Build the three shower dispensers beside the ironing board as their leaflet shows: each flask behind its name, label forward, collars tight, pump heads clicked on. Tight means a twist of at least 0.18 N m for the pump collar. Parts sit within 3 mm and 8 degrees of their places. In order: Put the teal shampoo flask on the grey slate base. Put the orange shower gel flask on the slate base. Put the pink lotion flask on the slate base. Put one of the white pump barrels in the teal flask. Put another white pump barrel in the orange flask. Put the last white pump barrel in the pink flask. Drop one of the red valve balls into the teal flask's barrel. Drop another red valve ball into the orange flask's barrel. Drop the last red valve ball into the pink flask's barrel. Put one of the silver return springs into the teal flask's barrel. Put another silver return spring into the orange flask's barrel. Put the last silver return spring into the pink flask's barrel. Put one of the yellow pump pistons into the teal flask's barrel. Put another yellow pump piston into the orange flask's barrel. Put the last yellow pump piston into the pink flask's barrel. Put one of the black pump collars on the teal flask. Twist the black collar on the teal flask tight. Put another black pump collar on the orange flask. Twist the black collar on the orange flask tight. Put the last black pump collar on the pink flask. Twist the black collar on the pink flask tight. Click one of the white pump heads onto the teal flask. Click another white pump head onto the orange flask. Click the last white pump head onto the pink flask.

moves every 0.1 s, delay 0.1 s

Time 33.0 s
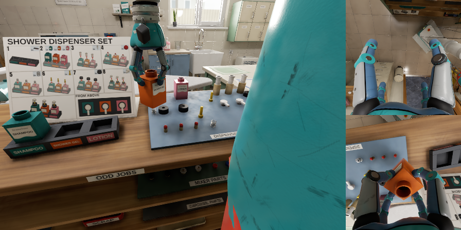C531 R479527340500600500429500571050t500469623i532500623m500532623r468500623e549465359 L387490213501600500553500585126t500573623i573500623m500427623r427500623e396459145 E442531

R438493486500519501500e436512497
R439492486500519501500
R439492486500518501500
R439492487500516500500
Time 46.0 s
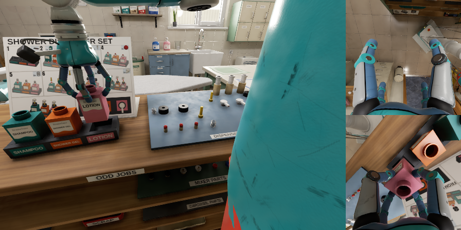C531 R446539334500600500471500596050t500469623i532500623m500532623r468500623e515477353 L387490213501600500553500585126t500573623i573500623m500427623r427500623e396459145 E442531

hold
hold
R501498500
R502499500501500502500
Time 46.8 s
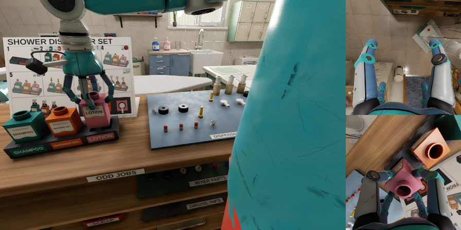C531 R447541334492600504471494595050t500469623i532500623m500532623r468500623e520478355 L387490213501600500553500585126t500573623i573500623m500427623r427500623e396459145 E442531

R504502498502500504500
R504501498
R505500498
R505500497
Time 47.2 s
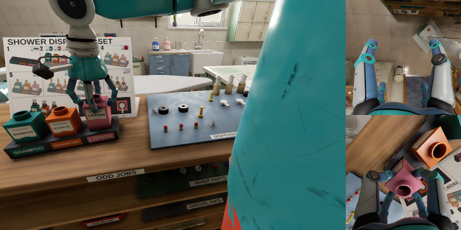C531 R448543334488599507471490595050t500469623i532500623m500532623r468500623e522479355 L387490213501600500553500585126t500573623i573500623m500427623r427500623e396459145 E442531

R504499497500500499500
R501500500498500496500
R498501501496500494500
R497501502496500493500
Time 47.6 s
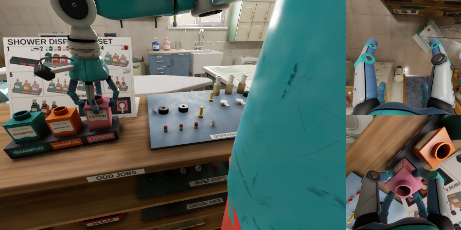C531 R449543333491599505471493595050t500469623i532500622m500532623r468500623e521479355 L387490213501600500553500585126t500573623i573500623m500427623r427500623e396459145 E442531

R497501502497500493500
R497501502497500494500
R497502501498500496500
R498503501
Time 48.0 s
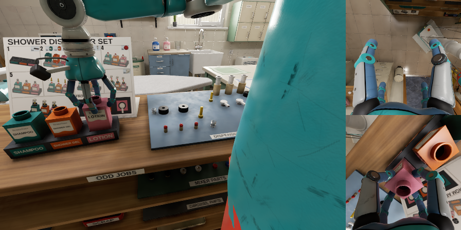C531 R447544334499600500470500595050t500469623i532500622m500532623r468500623e516480353 L387490213501600500553500585126t500573623i573500623m500427623r427500623e396459145 E442531

R500504501
R500504500
R501504499
R501504499
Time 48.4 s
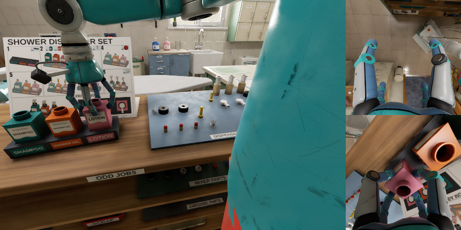C531 R446547334500600500470500595050t500469623i532500623m500532623r468500623e516481353 L387490213501600500553500585126t500573623i573500623m500427623r427500623e396459145 E442531

R501504500
R501504500
R501504500
R501503499
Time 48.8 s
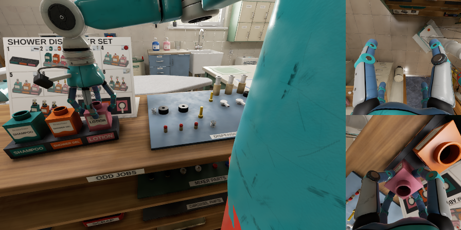C531 R446549335500600500470500595050t500469623i532500622m500532623r468500623e516482352 L387490213501600500553500585126t500573623i573500623m500427623r427500623e396459145 E442531

R501502499
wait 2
Rt500511496i484500495m500483495r516500495
R501501499t500503499i496500499m500496499r504500499
R501500499t500499500i501500500m500501500r499500500
R501497499t500498500i502500500m500502500r498500500
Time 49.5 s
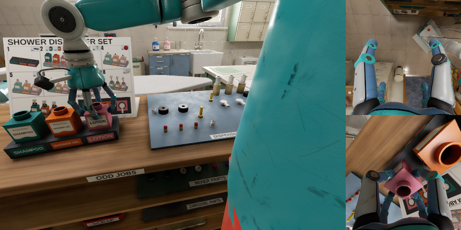C531 R446549335500600500470500595052t500468623i533500623m500533623r467500623e515483352 L387490213501600500553500585126t500573623i573500623m500427623r427500623e396459145 E442531

R501486499t500497500i503500500m500503500r497500500
R503472501t500495500i505500500m500505500r495500500e502483503
R512461507t500495500i505500500r495500500
R523459514500499500500
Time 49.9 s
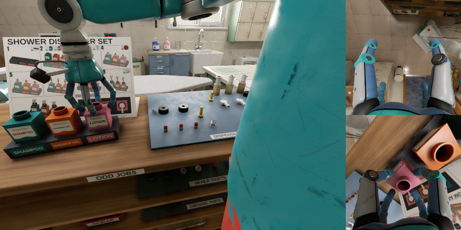C531 R447542335500600500470500595060t500464623i537500623m500537623r463500623e518476354 L387490213501600500553500585126t500573623i573500623m500427623r427500623e396459145 E442531

R537473524
R548490532500498500500
R552500535500498500500
R552502535500498500500t500499500
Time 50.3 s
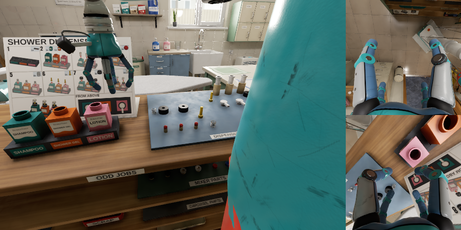C531 R464533347500600500468500595065t500461623i539500623m500539623r461500623e538470359 L387490213501600500553500585126t500573623i573500623m500427623r427500623e396459145 E442531

R552502535500497500500
R553501535500497500500
R553501535500497499500
R553500535500497499500
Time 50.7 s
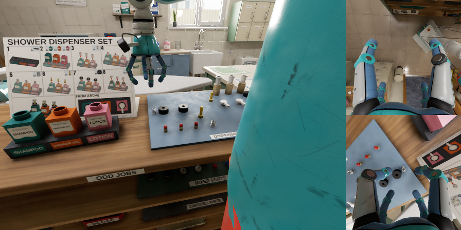C531 R489534364500600500464500593065t500461623i539500623m500539623r461500623e560465357 L387490213501600500553500585126t500573623i573500623m500427623r427500623e396459145 E442531

R552500536500497500500
R552500536500498500500
R552499535500498500500
R553499535500497500500
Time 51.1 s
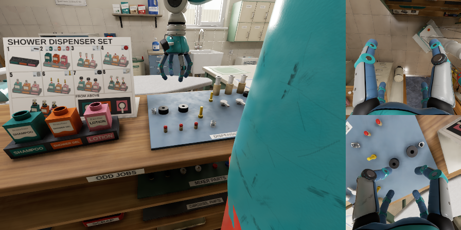C531 R509535378500600500461500592065t500461623i539500623m500539623r461500623e575457352 L387490213501600500553500585126t500573623i573500623m500427623r427500623e396459145 E442531

R553499535500497500500
R552498535500497500500
R552498535500497500500
R552499535
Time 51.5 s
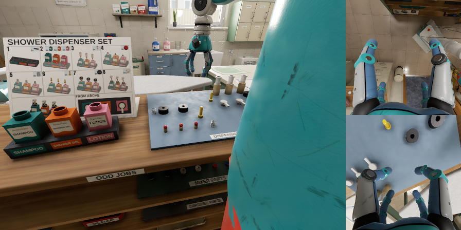C531 R532534394500600500457500590065t500461623i539500623m500539623r461500623e582453348 L387490213501600500553500585126t500573623i573500623m500427623r427500623e396459145 E442531

R549500532500498499500
R544502530500498499500
R532507522
R521511513
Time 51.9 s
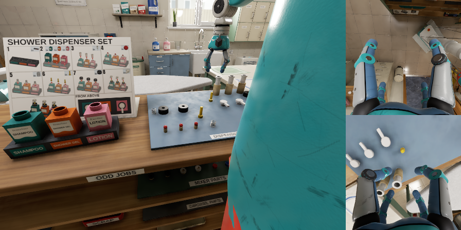C531 R552535407500600500455500589065t500461623i539500623m500539623r461500623e582454348 L387490213501600500553500585126t500573623i573500623m500427623r427500623e396459145 E442531

R510508506501499500500
hold
R501499499500500500500
hold
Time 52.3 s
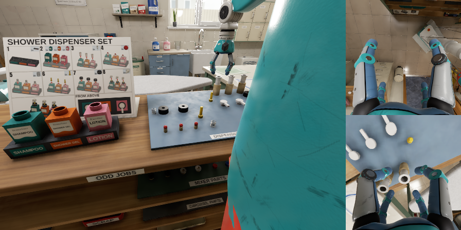C531 R556538410500600500454500589065t500461623i539500623m500539623r461500623e582456348 L387490213501600500553500585126t500573623i573500623m500427623r427500623e396459145 E442531

R500500500t500503500i496500500m500496500r504500500
R500506503t500511500i489500500m500489500r510500500
R500512505t500504500i493500499m500493499r507500499
R500514504i499500500m500498500r502500500
R500512502t500501500i499500500m500499500r501500500
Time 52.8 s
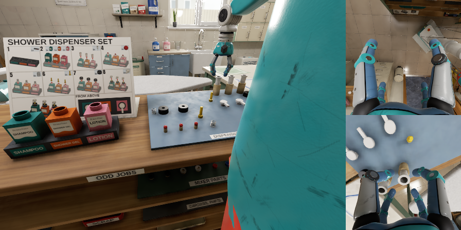C531 R555543411500600500454500589052t500466623i532500622m500532622r468500623e580459350 L387490213501600500553500585126t500573623i573500623m500427623r427500623e396459145 E442531

R500506500t500509498i490500498m500490498r511500498
Rt500502501i498500501m500498501r502500501
Rt500501500i499500500m500499500r501500500
R501499500t500507498i490500497m500490497r510500497
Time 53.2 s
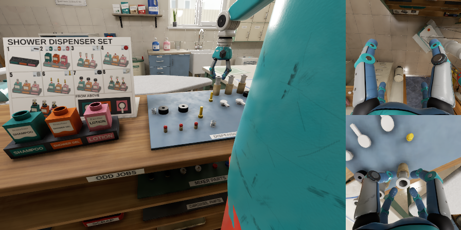C531 R555545411500600500454500589044t500470623i528500622m500528622r472500623e579460350 L387490213501600500553500585126t500573623i573500623m500427623r427500623e396459145 E442531

Rt500504500i497500500m500497500r504500500
Ri498500501m500497501r503500501
Rt500501502i500500502m500499502r501500502
Rt500503501i498500501m500497501r503500501
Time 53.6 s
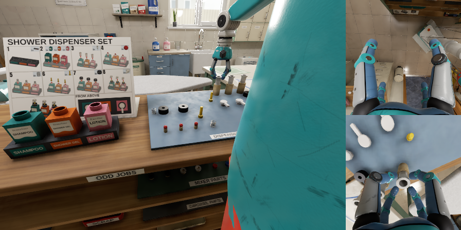C531 R555545412500600500454500589035t500475623i525500623m500524623r477500623e579460350 L387490213501600500553500585126t500573623i573500623m500427623r427500623e396459145 E442531

Rt500504500i496500500m500496500r505500500
Rt500505500i496500500m500495500r505500500
Rt500505500i496500500m500495500r505500500
Rt500505500i498500500m500495500r501500500
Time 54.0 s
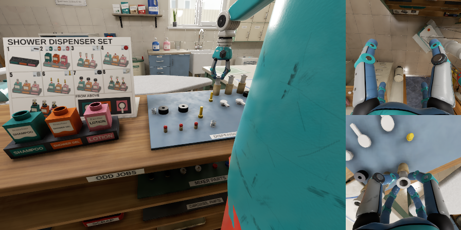C531 R555545412500600500454500589027t500479624i522500623m500520624r481500624e579460351 L387490213501600500553500585126t500573623i573500623m500427623r427500623e396459145 E442531

Rt500503498i495500498m500495497r506500497
Rt500506496i490500495m500489494r511500494
R501497500t500509495i486500494m500486493r514500493
R501485500m500488494r513500494
